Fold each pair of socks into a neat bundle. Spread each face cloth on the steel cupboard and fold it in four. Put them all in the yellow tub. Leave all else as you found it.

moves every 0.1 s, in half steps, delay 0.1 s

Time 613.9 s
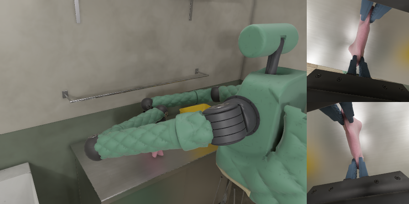C524 R497710586504600494420500440008e620643615 L514710564496600506580500560009e449647453

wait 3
R507502502500500503500 L507504502499500501500
R513504505497500506500 L514506506497500506500
R519510512494500508500 L522510512494500508500
R528514518493500510500 L528512518491500511500
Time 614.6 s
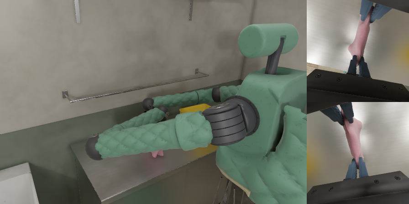C524 R499711587501600492420496440008e624645616 L515711565494600504580503560009e450647457

R532516520490500512500e527520500 L532516520491500514500
R532516520491500514500 L532516520489500515500
R530516521489500515500 L532518520489500515500e537504575
R530518518488500517500 L532518520489500515500e540504575
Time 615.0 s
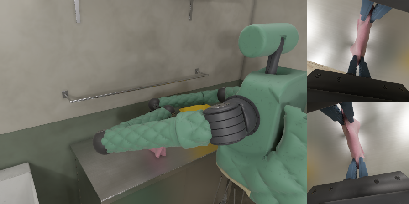C524 R505714592492599486421485441008e636647618 L521714570484599496579515559009e456648470

R529518517488500517500 L530518518489500515500e542506572
R529518517489500515500 L530518518488500517500e545508573
R528518518489500515500 L529518517488500517500e547508571
R528520518488500517500 L529518517489502515500e548508567
